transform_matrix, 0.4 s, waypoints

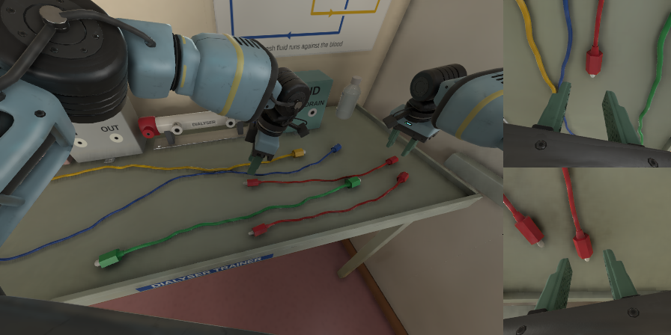R 685 -394 65, 11 -16 -98, 82 58 0, 39. L 542 48 84, -2 31 -95, -100 -5 1, 39. Base. Head 6 45. Camera 179 9 439, 70 8 -71, 11 -99 0
right matrix: -0.566 0.817 0.112 0.685 0.800 0.577 -0.162 -0.394 -0.197 -0.002 -0.980 0.065; gripper: 0.039
left matrix: 0.045 -0.999 -0.021 0.542 -0.949 -0.049 0.311 0.048 -0.312 0.006 -0.950 0.084; gripper: 0.039
base: 0.000 0.000 0.000
head: 0.113 0.791

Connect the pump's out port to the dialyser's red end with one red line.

right matrix: -0.566 0.817 0.113 0.684 0.801 0.577 -0.161 -0.394 -0.196 -0.001 -0.981 0.052
left matrix: 0.205 -0.976 -0.079 0.540 -0.917 -0.220 0.333 0.047 -0.343 0.004 -0.939 0.054
head: 0.112 0.789
